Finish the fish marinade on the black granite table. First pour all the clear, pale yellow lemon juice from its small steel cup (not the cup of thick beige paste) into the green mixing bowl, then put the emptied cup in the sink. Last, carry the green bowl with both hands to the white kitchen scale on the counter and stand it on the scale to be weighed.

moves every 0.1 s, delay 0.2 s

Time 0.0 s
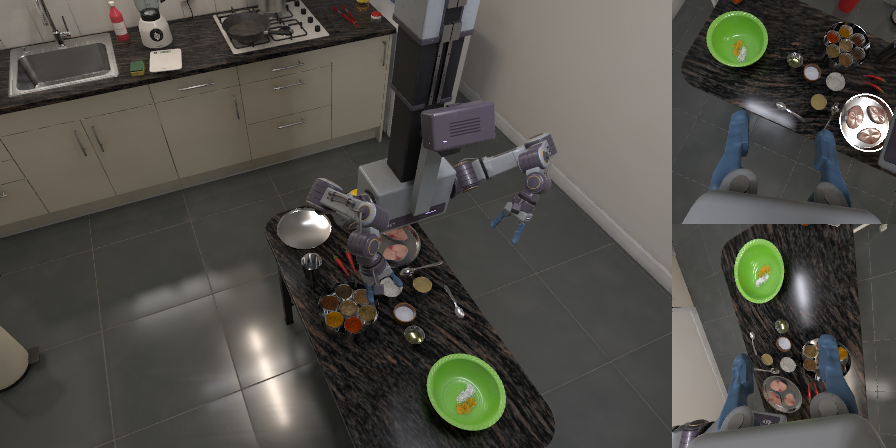C549 R539767424536592485413528459072e497733482 L634778483458583462444509582072e677751556

hold
B501496500
B503486500
B505473500
B507461500
B510451500
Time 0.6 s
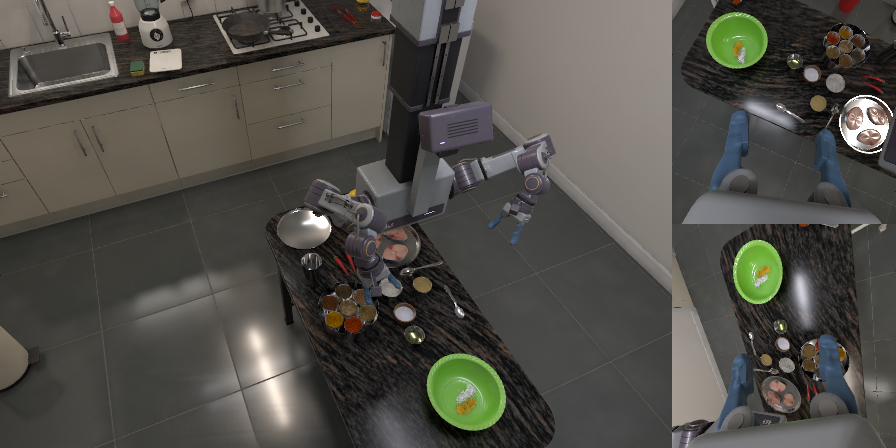C549 R534767420536592485413528459072e492733478 L630778480458583462444509582072e672751553

B511444500
B512440500
B512440500
B511443500
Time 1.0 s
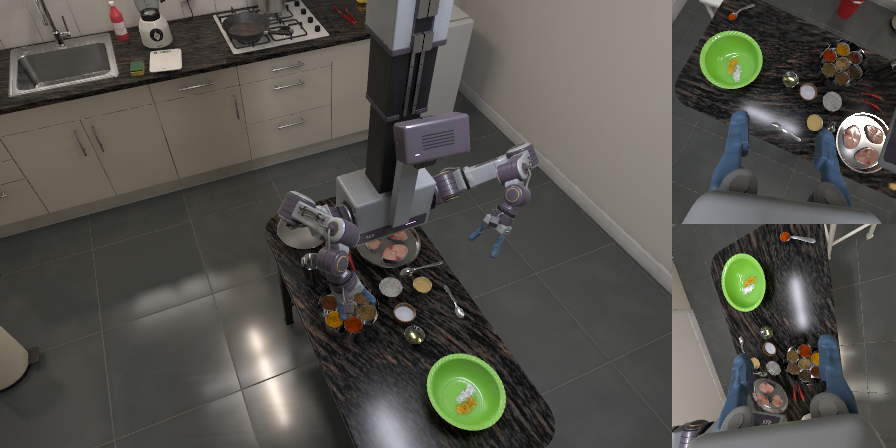C549 R514767407536592485413528459072e473733465 L610778467458583462444509582072e652751539

B510449500
B508458500
B506470500
B504483500
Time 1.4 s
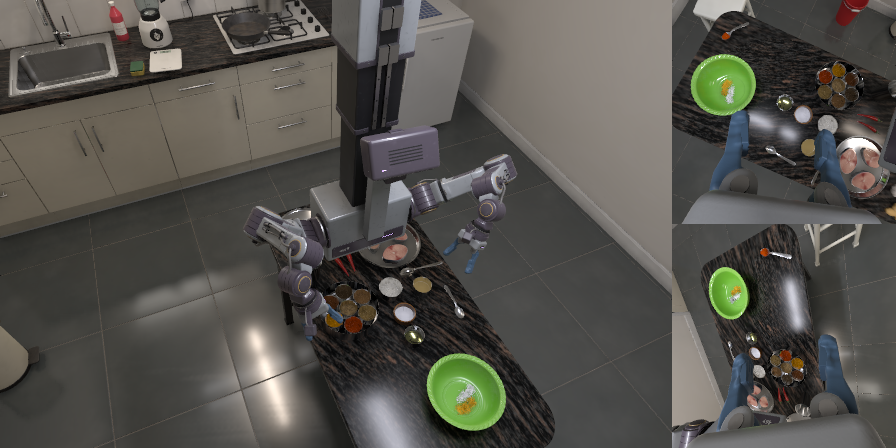C549 R494766394536592485413527459072e453733452 L590778454458583462444509582072e633751526

hold
hold
hold
hold
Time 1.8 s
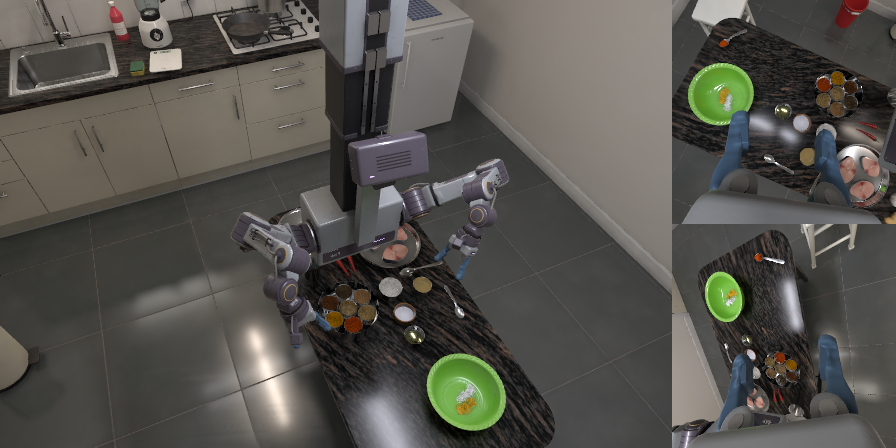C549 R491767391536592485413528459072e450733449 L587778451458583462444509582072e629751524

hold
hold
L499509499501498500500
L497519498502495499500
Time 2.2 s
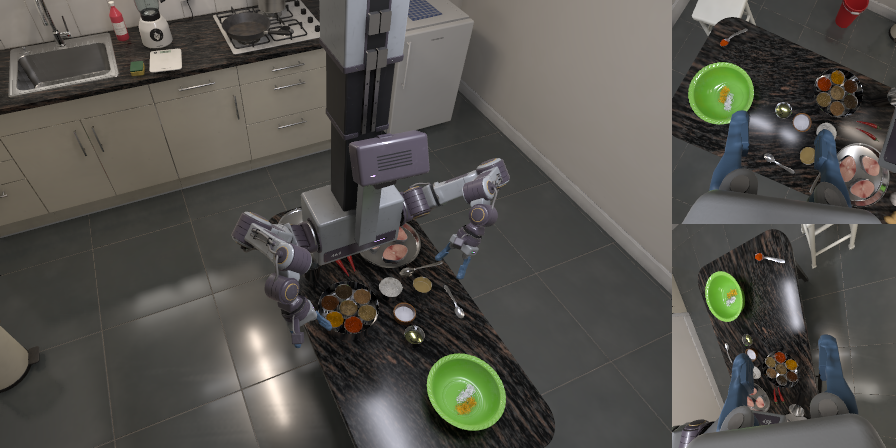C549 R491767391536592485413528459072e450733449 L587778451458583462444509582072e629751524

L494536497504490498500
L491550496506486498500
L489561495507484498500
L488565494508482498500
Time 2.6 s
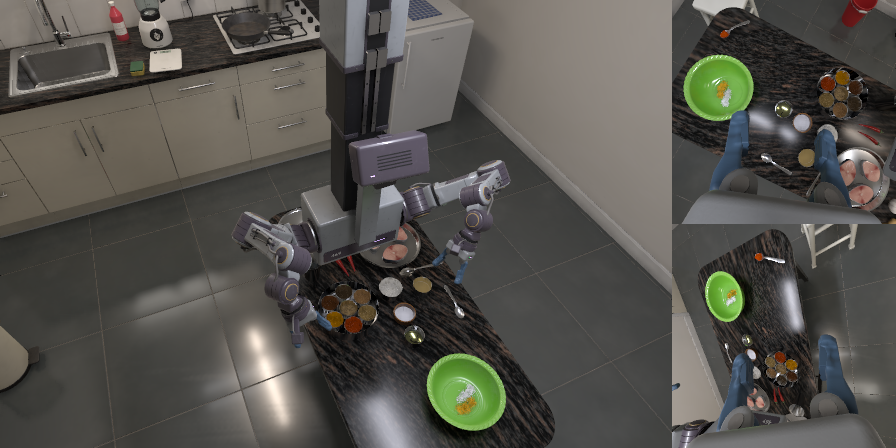C549 R491767391536592485413528459072e450733449 L585788450463585462437507577072e630753522

L488567495508482498500
L488568495507481497500
L488569495507481497500
L487569495507481497500e493512454
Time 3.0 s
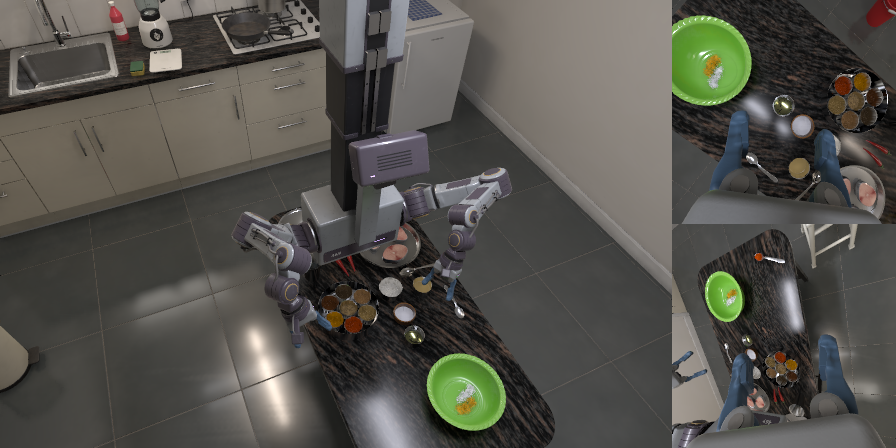C549 R491767391536592485413527459072e450733449 L582807448472589464424503565072e631755517

L487568495508482498500
L488568496508482498500
L488567496507482497500
L489564496507482497500
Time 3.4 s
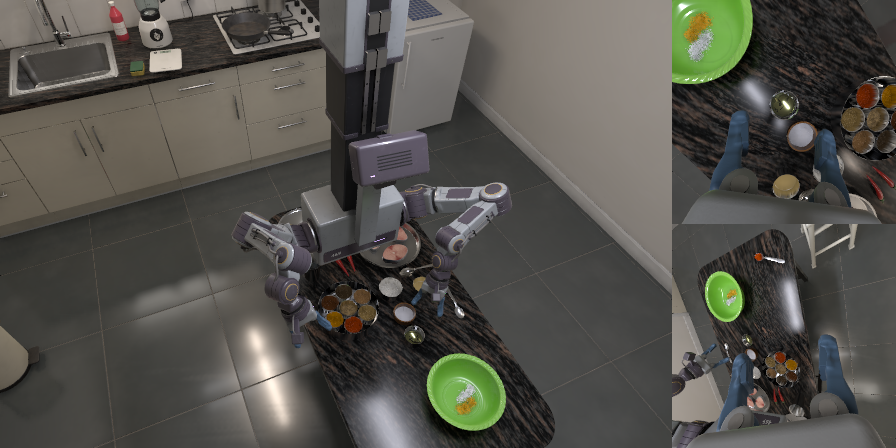C549 R491767391536592485413527459072e450733449 L578833446483593468411500546072e628760499

L490553496505485497500
L493540497504489498500
L496524499
hold
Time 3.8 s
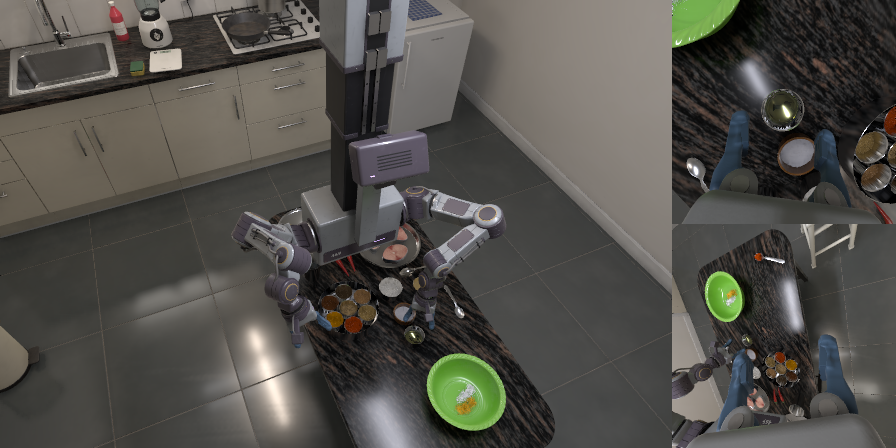C549 R491767391536592485413527459072e450733449 L574851445491596472404500530072e621767484

L499504500
L500501500500499500500
hold
hold
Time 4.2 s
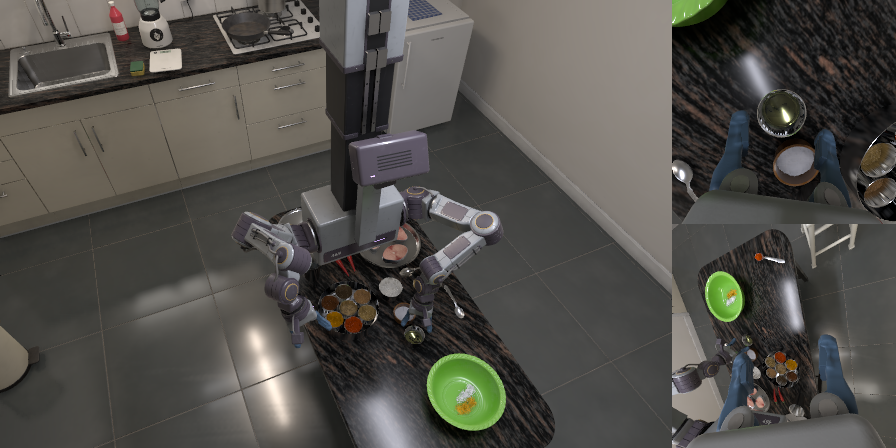C549 R491767391536592485413528459072e450733449 L574854445492596473404500527072e620769483

hold
L500504499
L500509499
L500516499
L500521498
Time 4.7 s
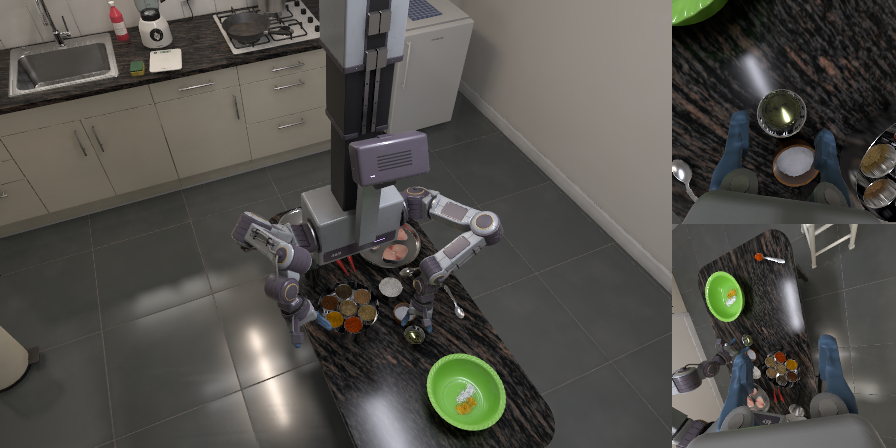C549 R491767391536592485413528459072e450733449 L574854445492596473404500527072e620769482

L499523497
L499521496
L499519497
L499516496e498514495
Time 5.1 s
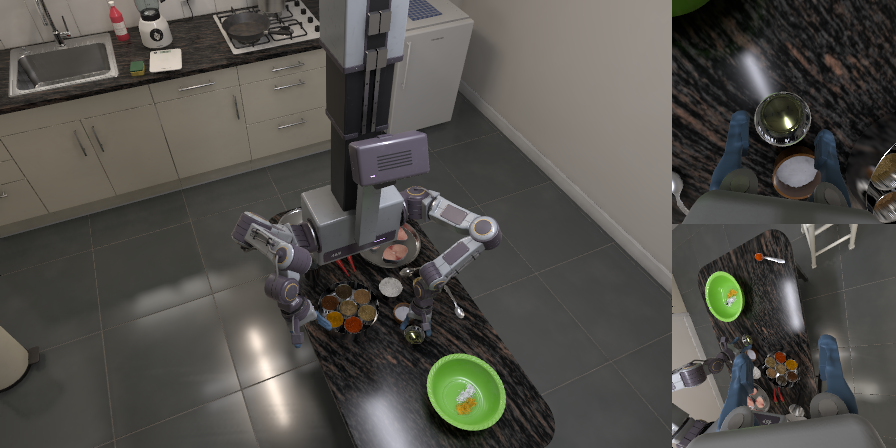C549 R491767391536592485413528459072e450733449 L574861444492596473404500527072e619774480

L499512497e499511497
L500509498e501509499
L500505499
hold
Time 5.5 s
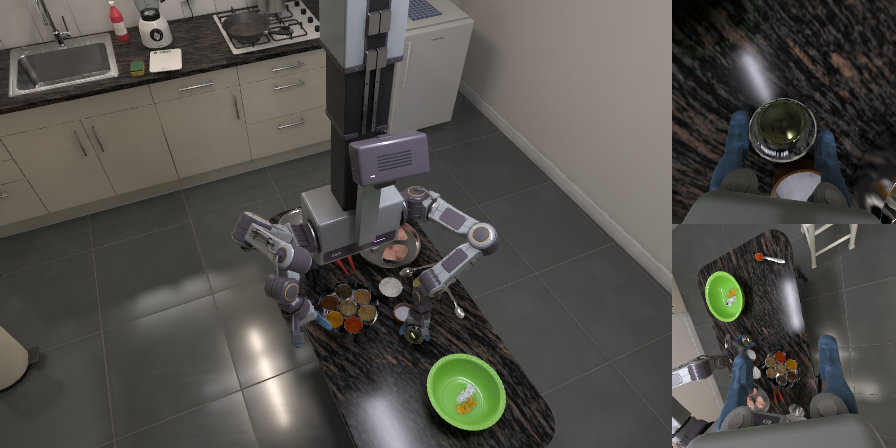C549 R491767391536592485413528459072e450733449 L573866443492596473404500527072e619778478

hold
hold
L500500500500500500460
L500500500500500500460
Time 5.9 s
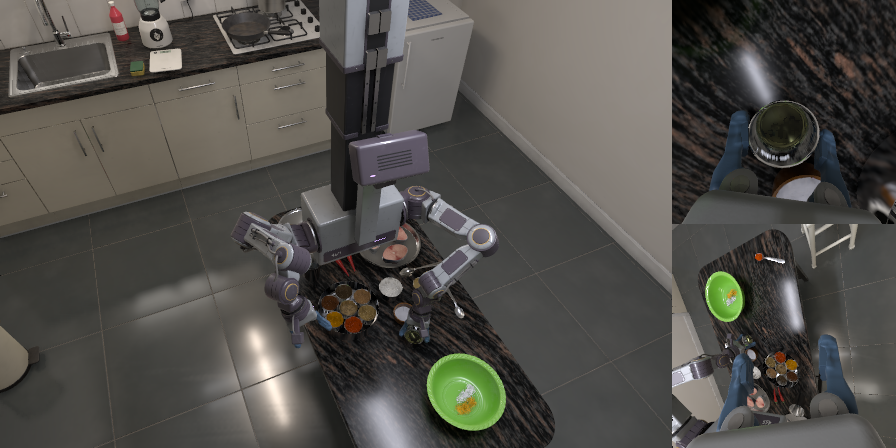C549 R491767391536592485413528459072e450733449 L573867443493596473404500527072e619779478

L500500500500500500460
hold
hold
hold
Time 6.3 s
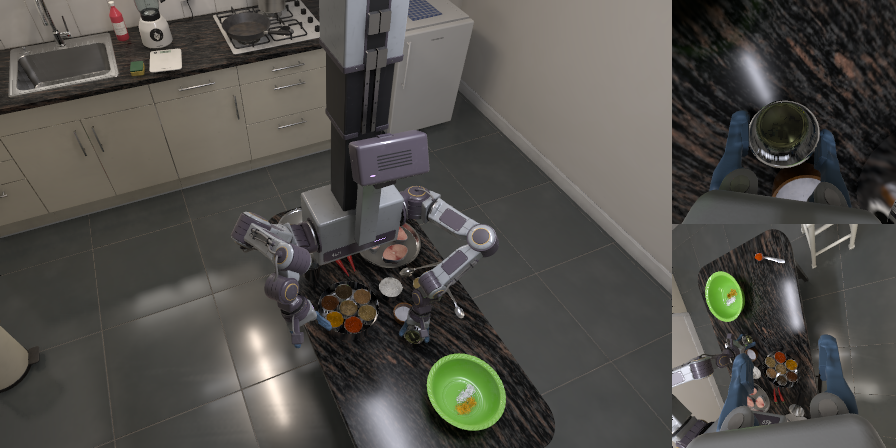C549 R491767391536592485413528459072e450733449 L573867443492596473404500527071e619779478

hold
hold
L500495500
L500489499
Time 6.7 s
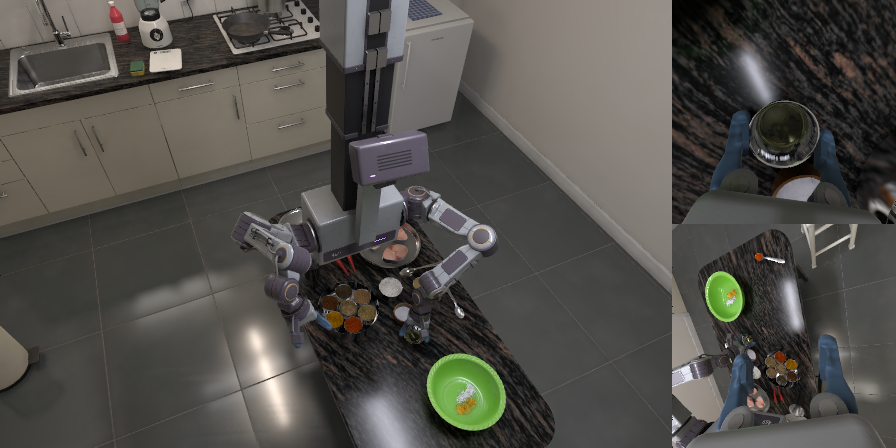C549 R491767391536592485413528459072e450733449 L573867443492596473404500527070e619778478

L500476499
L500463499500500500490
L501449498500500500490
L502443498500500500490
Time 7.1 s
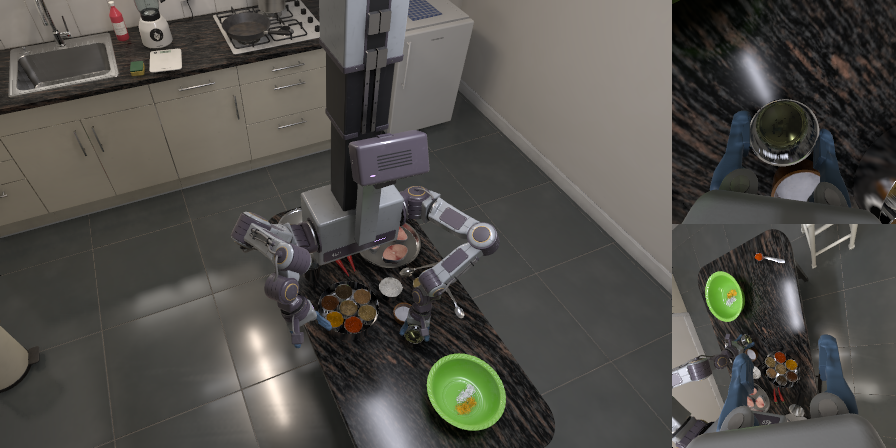C549 R491767391536592485413528459072e450733449 L573864443492596473404500527069e619776479

L502448497
L502460497
L501476498
L500488499
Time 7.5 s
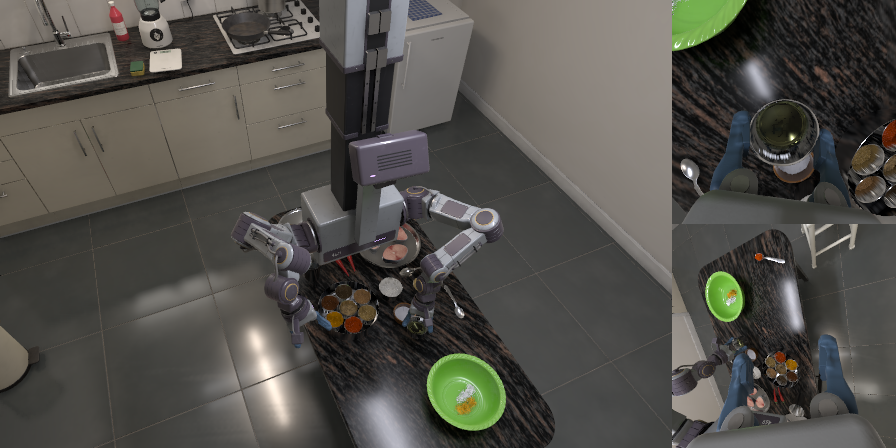C549 R491767391536592485413528459072e450733449 L574845442492596472404500527069e620763485

hold
hold
hold
L505500493498500500500
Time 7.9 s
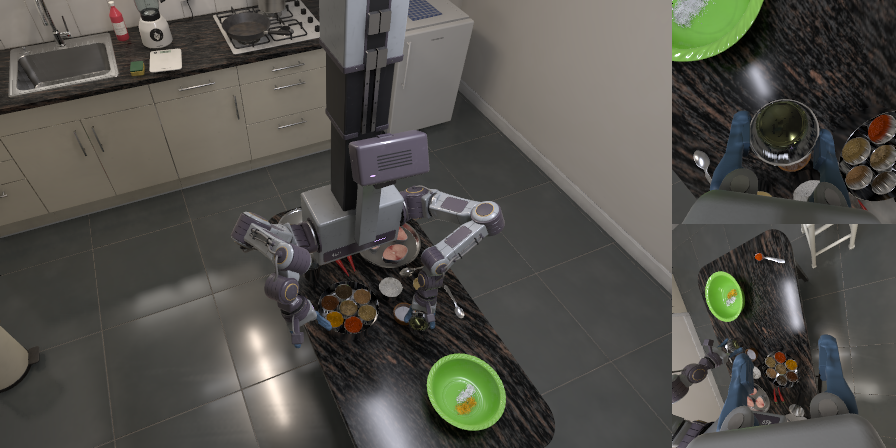C549 R491767391536592485413528459072e450733449 L574841442492596473404500527069e619761486

L512500484496500501500
L522500470492500502500
L531499458488500504500e517516513
L537498450485501504500e518521513
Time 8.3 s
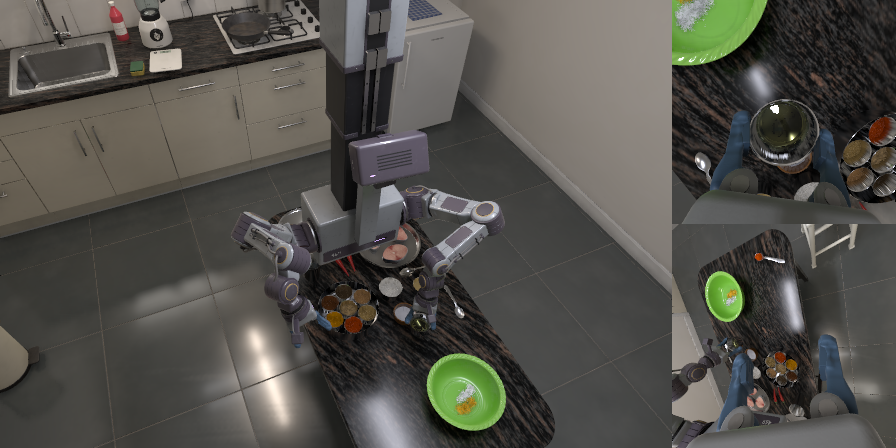C549 R491767391536592485413528459072e450733449 L575841440492595471404500527069e620761486

L541498446483500504500e517520513
L543498444482500504500e513520509
L544498444482500504500
L544498444482500504500
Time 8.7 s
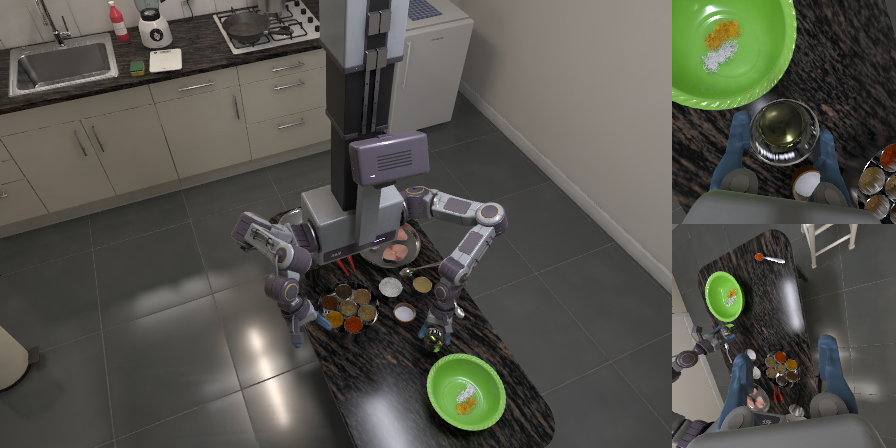C549 R491767391536592485413528459072e450733449 L585841425487590458404499528069e625767489

L543498445482500504500
L537497450481500504500
L530497458480500505500
L519496470478500505500
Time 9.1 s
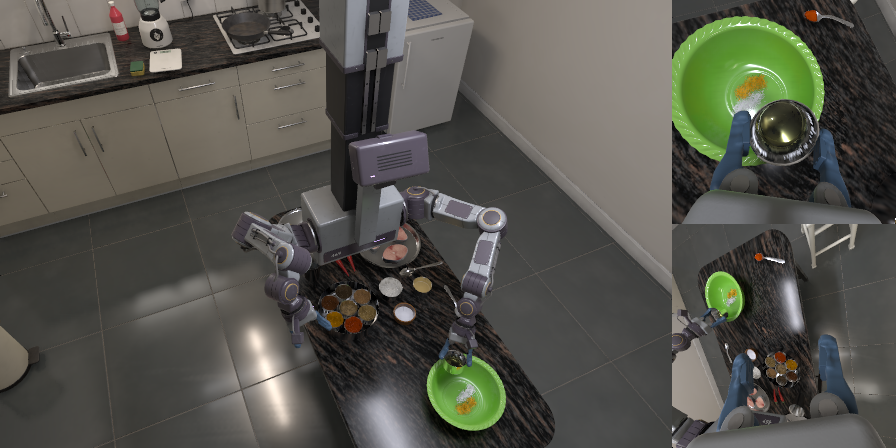C549 R491767391536592485413527459072e450733449 L601840404482578441404499528069e627775489

L510496481477500506500
L504496488476500506500
L501496492476499507500
L499495494476499507500
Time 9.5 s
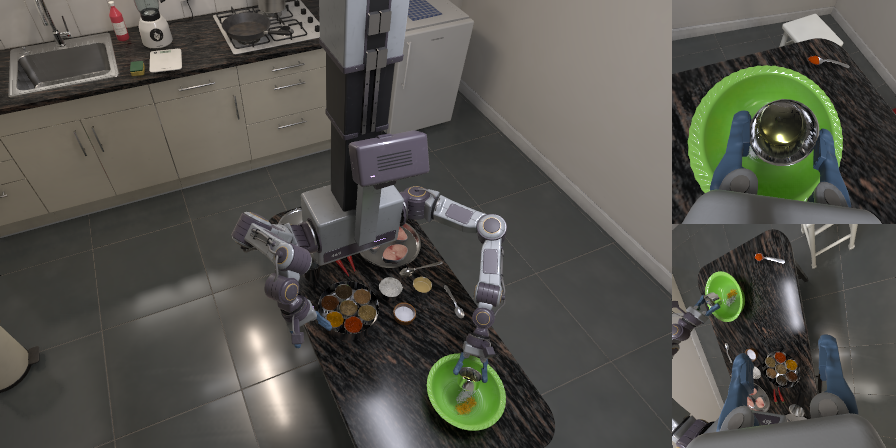C549 R491767391536592485413528459072e450733449 L607839394477561424404500529069e629783491

L498495494476500507500
L499494495477500507500
L500494496477500507500
L500492498477500507500
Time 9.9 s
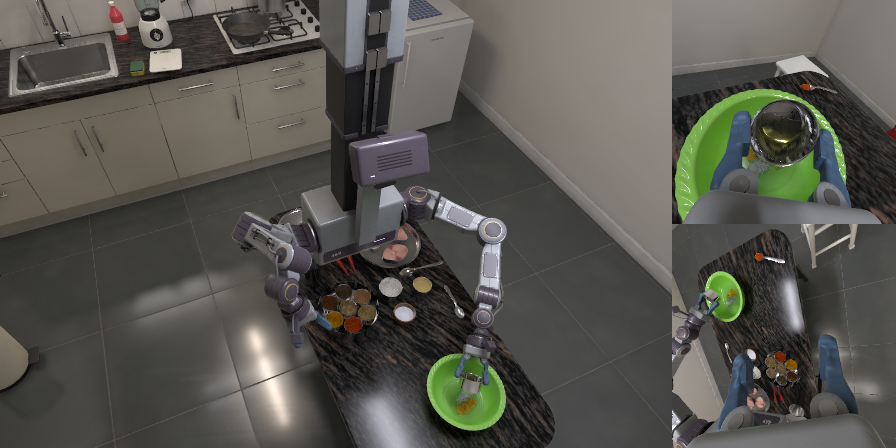C549 R491767391536592485413528459072e450733449 L606838392474538411404500528069e631791494

L500490500477500506500
L500488501478500506500
L500488502478499506500
L500486502478500506500
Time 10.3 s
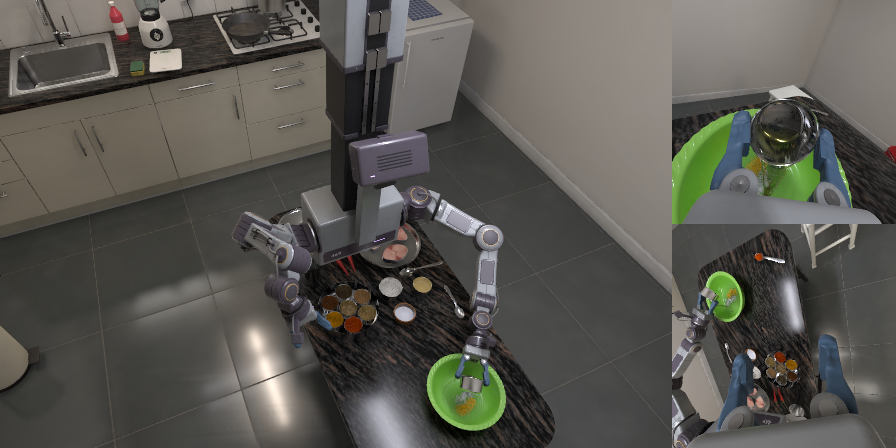C549 R491767391536592485413528459072e450733449 L606836391472513405404500528069e630800495

L500485503478500506500
L500482503478500506500
L500480503478500507500
L500479504478500507500
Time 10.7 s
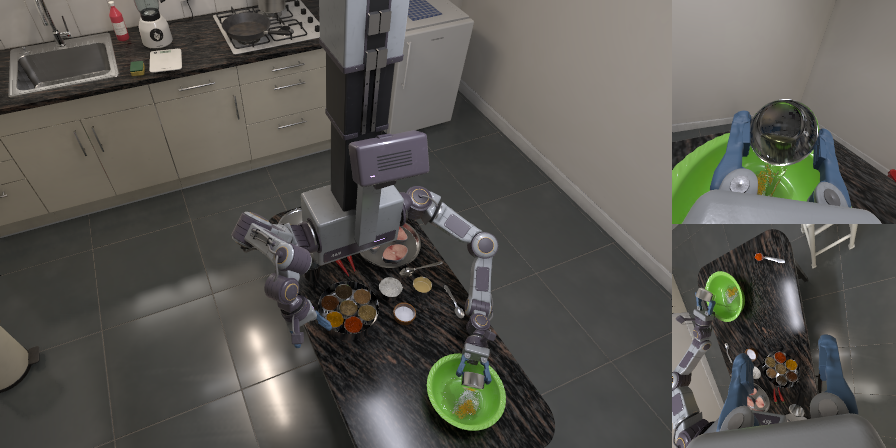C549 R491767391536592485413528459072e450733449 L606832391472491404404500528069e628806494

L500479504479500506500
L500482504483499505500
L500487503487499504500
L500492502
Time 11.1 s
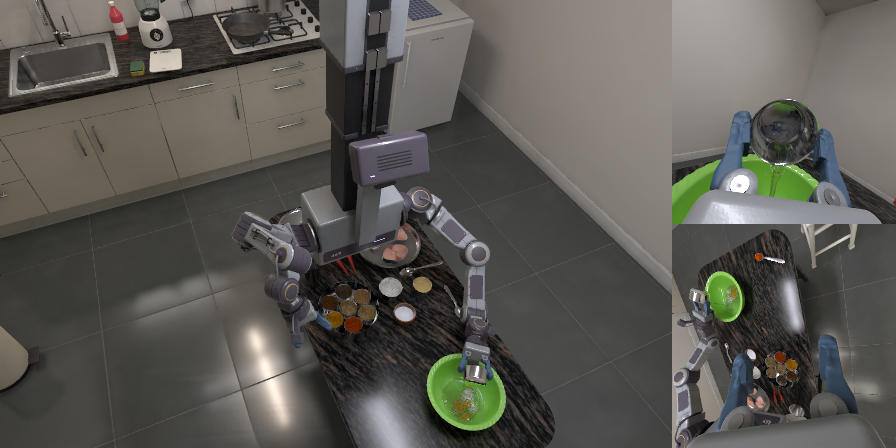C549 R491767391536592485413527459072e450733449 L607825392473467410404500529068e623814492

L500496501496500501500
hold
hold
hold
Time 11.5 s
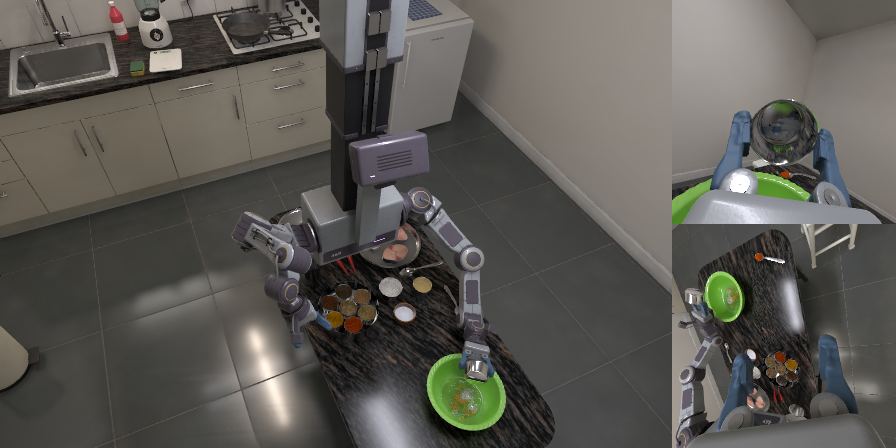C549 R491767391536592485413528459072e450733449 L607822393475456414404500528068e619818490

hold
hold
Le499497496
Le498493491
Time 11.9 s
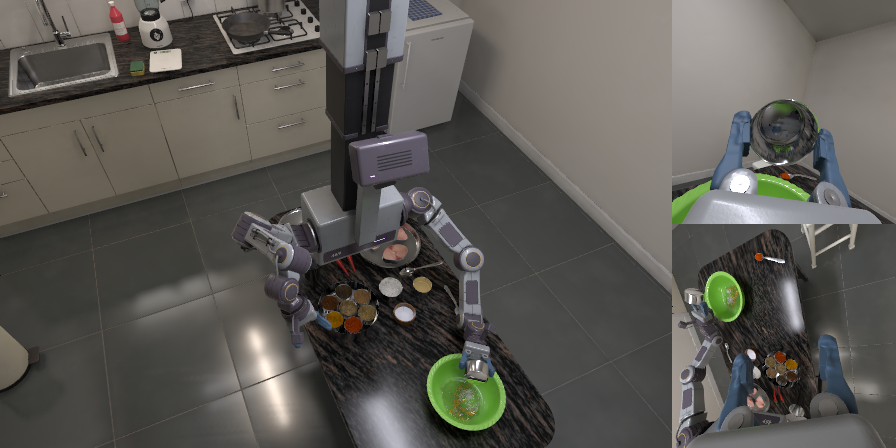C549 R491767391536592485413528459072e450733449 L607822393475456414404500528068e619818490

Le496490487
Le495489485
Le494489485
Le493490485
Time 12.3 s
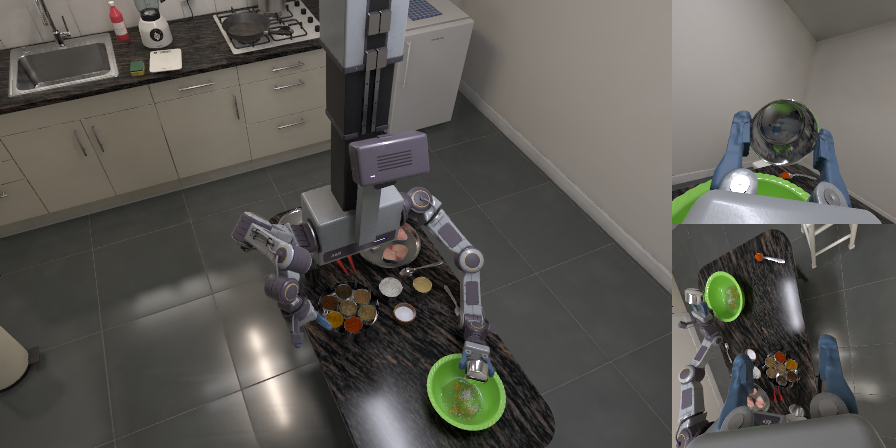C549 R491767391536592485413528459072e450733449 L607822393475456414404500528068e618815487

Le492491485
Le493490488
L499499499503501499500
L499500499507500498500
